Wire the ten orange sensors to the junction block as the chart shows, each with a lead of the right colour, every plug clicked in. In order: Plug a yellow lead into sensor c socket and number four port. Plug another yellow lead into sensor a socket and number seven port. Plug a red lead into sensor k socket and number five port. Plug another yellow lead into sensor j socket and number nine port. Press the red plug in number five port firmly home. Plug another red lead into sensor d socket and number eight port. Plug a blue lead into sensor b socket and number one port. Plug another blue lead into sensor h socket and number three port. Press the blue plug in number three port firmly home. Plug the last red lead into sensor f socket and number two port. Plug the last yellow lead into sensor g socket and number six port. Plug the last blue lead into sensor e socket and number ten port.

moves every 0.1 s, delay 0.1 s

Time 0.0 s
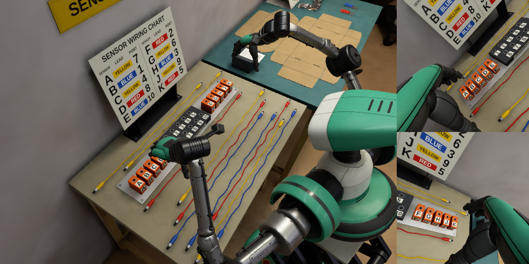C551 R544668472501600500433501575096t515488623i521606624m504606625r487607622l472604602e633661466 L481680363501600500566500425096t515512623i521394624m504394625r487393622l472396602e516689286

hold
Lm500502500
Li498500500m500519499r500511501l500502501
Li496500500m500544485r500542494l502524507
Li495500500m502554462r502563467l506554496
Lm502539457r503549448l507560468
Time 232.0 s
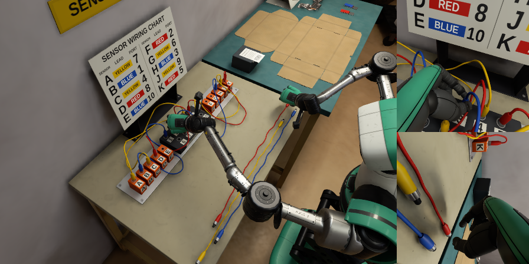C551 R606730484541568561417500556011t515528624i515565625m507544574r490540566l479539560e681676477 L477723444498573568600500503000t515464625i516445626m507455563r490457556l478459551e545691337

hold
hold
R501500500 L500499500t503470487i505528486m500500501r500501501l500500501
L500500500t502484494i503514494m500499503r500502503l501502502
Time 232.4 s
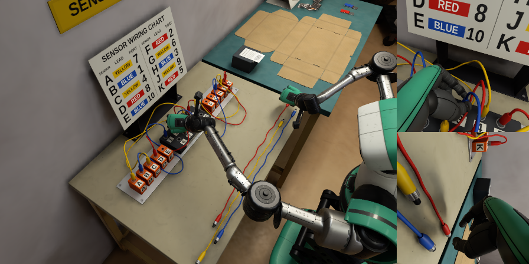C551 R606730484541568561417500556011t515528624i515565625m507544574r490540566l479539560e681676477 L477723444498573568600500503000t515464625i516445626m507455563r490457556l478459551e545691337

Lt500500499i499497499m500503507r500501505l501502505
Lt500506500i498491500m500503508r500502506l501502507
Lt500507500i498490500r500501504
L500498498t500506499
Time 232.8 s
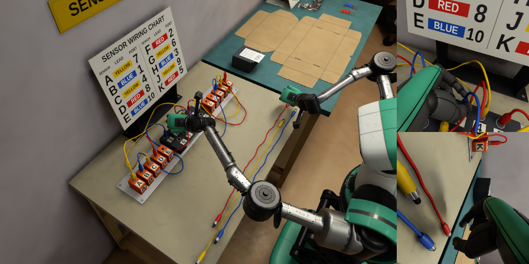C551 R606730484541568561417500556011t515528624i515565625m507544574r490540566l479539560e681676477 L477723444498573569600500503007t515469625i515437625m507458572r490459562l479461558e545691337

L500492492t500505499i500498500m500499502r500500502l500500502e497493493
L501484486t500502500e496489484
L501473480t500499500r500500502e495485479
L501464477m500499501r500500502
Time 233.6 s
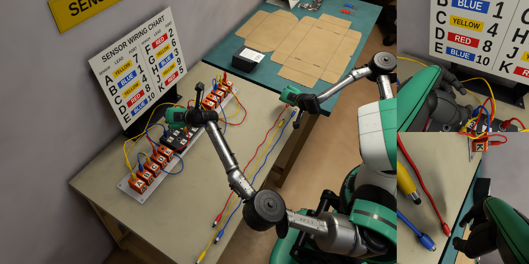C551 R606730484541568561417500556011t515528624i515565625m507544574r490540566l479539560e681676478 L478699431498576566600501502011t515471624i515435625m507456574r490459566l479461560e544680325

L515493467483505505500e501484476
L515503467482506505500
L516508468481506504500
L516507469481506504500
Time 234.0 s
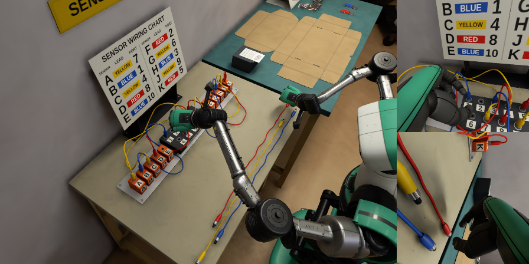C551 R606730484541568561417500556011t515528624i515565625m507544574r490540566l479539560e681677478 L484699417496589546599508493011t515471624i515435625m507456574r490459566l479461560e544675315

L517507468481506505500
L516508468481506505500
L517509468481506505500
L517509468481506505500e504493482
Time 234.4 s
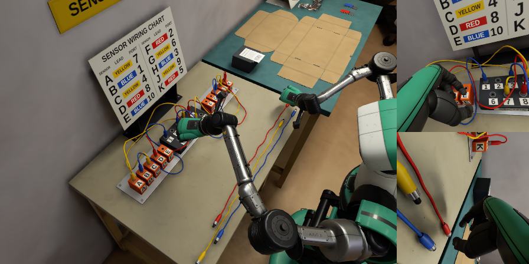C551 R606730484541568561417500556011t515528624i515565625m507544574r490540566l479539560e681677478 L491702403492597522598512483011t515471624i515435625m507456574r490459566l479461560e545674307

L517509468481506505500
L516508468481506505500
L516509468481505505500
L517509468481505505500
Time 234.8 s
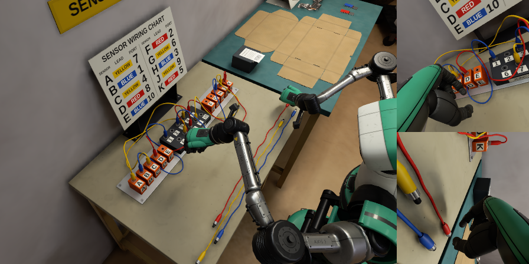C551 R606730484541568561417500556011t515528624i515565625m507544574r490540566l479539560e681676478 L497705391487599501595513473011t515471624i515435625m507456574r490459566l479461560e547672301

L517509469481506504500
L517509469481506504500e505496486
L517510468481505505500
L517509468481505505500
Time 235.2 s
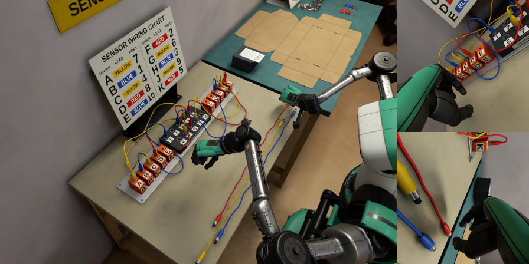C551 R606730484541568561417500556011t515528624i515565625m507544574r490540566l479539560e681676477 L504709376478594474591511461011t515471624i515435625m507456574r490459566l479461560e549671293

L517510468481506505500
L517511468481506505500
L517517467482505505500
L517524466483505504500e505508483
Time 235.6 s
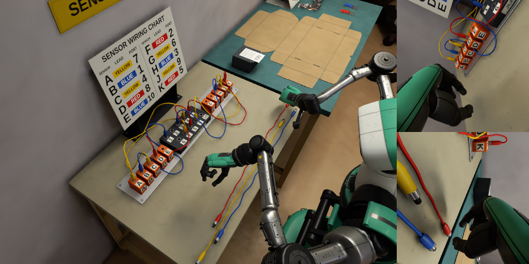C551 R606730484541568561417500556011t515528624i515565625m507544574r490540566l479539560e681676477 L511713362468583453587506452011t515471624i515435625m507456574r490459566l479461560e551673286

L516529468486504503500e505510484
L514531473489503503500e504511485
L511529478491502502500
L509525483493502501500
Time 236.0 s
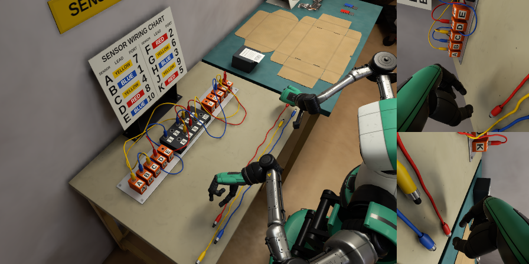C551 R606730484541568561417500556011t515528624i515565625m507544574r490540566l479539560e681677478 L517725350462572442584501446011t515471624i515435625m507456574r490459566l479461560e553677279

L507519487495501501500
L505515490497501501500
L503508494
L501503498499500500500
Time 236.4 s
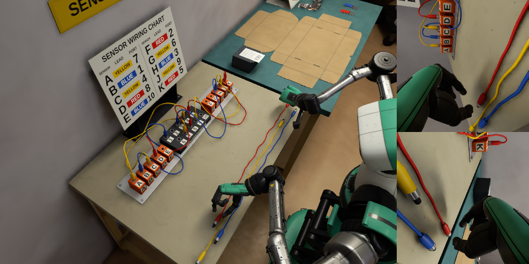C551 R606730484541568561417500556011t515528624i515565625m507544574r490540566l479539560e681676478 L519731345460569439583500445011t515471624i515435625m507456574r490459566l479461560e553681277

hold
hold
R500504500 L500504500
R500508500 L499509500
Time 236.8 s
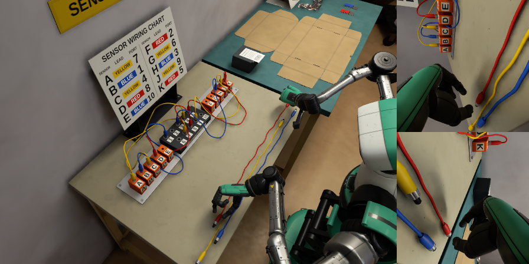C551 R606731484541568561417500556011t515528624i515565625m507544574r490540566l479539560e681677478 L519732345460568439584499445011t515471624i515435625m507456574r490459566l479461560e553681277

R500511500 L499512500
R499511500 L498511501500499500500
R500511500 L497510502
R500510500500500501500 L496509503
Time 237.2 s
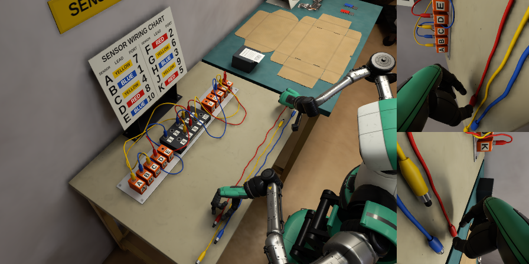C551 R605735484541568561417500556011t515528624i515565625m507544574r490540566l479539560e679678478 L518736346461568438584499446011t515471624i515435625m507456574r490459566l479461560e552682279

R500509500 L497509502
R500508500 L499508501e499497503
Le499499502
L500501500
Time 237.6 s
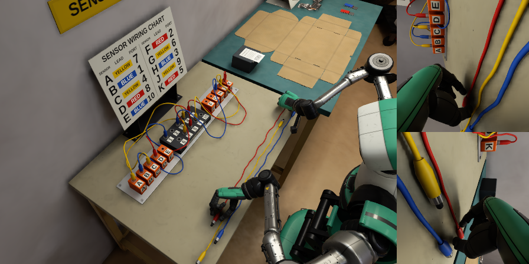C551 R605738484540568561417500556011t514528624i515565625m507544574r490540566l479539560e679678478 L517739346461568438584499446011t514471624i515435625m507456574r490459566l479461560e551681280

hold
Rt501500500 Li500501500
L500501500
Rt501503500i500497500l500500499
Rt501508498i501492498m500500498r500500498l500500498 Lt501497500i500503500
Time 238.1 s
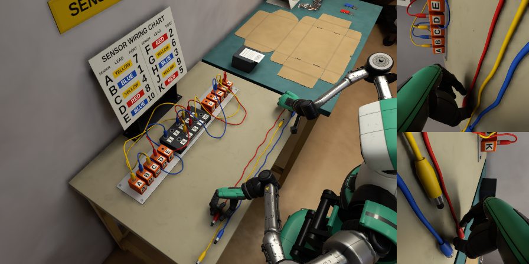C551 R605738484540568561417500556010t514529624i515564625m507544574r490540566l479539560e678678478 L517739346461568439584500446011t514471624i515435625m507456574r490459566l479461560e551682280

Rt502515496i502485496m500500497r500500497l500500497 Lt501495500i501505500
Rt502519494i503481493m500500497r500500497 Li501506500
Rm500500497r500500497l501501497 Lt501495500i501507500
Rt502516495i503483494m500500497r500500497 Lt500496500i501507499
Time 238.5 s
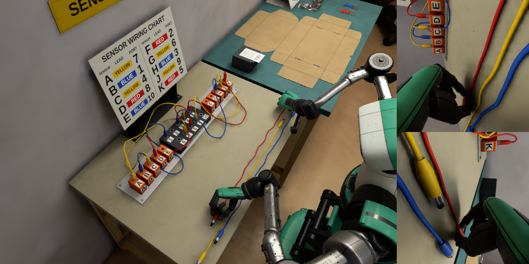C551 R605738484540568561417499556001t515536623i516559624m507544570r490540562l479539556e679678478 L517739346461568439584500446004t515467624i515439626m507456574r490459566l479461560e551682280

Rt502516494m500500497r500500497l501501498 Lt500496500i501508499
Rt502517494i503482493m500500497r500500497l500500498 Lt500496499i501508498
Rm500500497l500500498 Lt502488496i503515495m500500498r500500498l500499498
Rm500500497r500501497l500500498 Lt502481493i504522491m500500497r500500497l501500497
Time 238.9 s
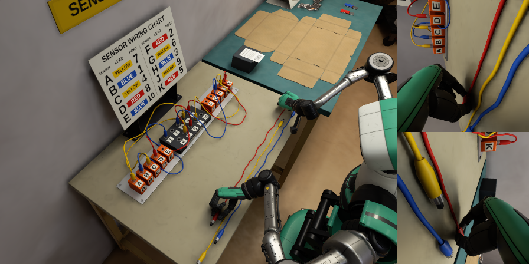C551 R605738484540568561417499556001t515536623i516559625m507544566r490540559l479540553e679678478 L517739346460568439584500446002t515465625i516441626m507456574r490459566l479461559e551682280

Lt502479492i504523490m500500497l501500497
Rm500500497l500501499 Lt502479492i504524490m500500497r500500497l501500497
Rm500501498r499501499l500501499 Lt503479492m500500497r500500497
R500501500t502511497i502488496 Lm500500497l500500498
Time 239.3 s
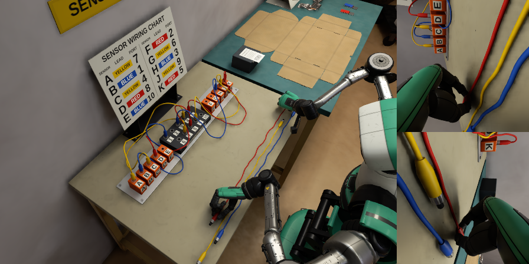C551 R605738484540568561417499556001t515536623i516559625m507545563r490541557l479541552e678678478 L517739346460568439584500446000t514464624i518442626m507456569r491459561l479461555e551682280

Rt502513496i503486495r499501499l500501499 Lm500500497r499500497l500500498
Rt502515495i503484494r500502499
Rt503520492i504480491 Lt505479492m500500497r500499497l500499498
R500501500t503521491i504478490
